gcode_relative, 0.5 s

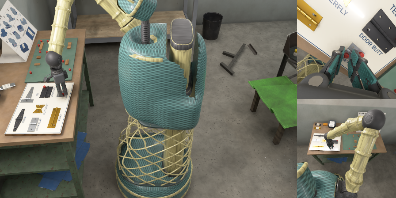R 536 28 50, 0 0 -100, 47 -88 0, 20. Base. Camera -41 1354 1208, 4 -74 -67, -100 -5 0

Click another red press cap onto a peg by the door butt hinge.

G91 G1 X0.5 Y-6.3 Z17.2 A0.1 B0.0 C0.0 S24.3
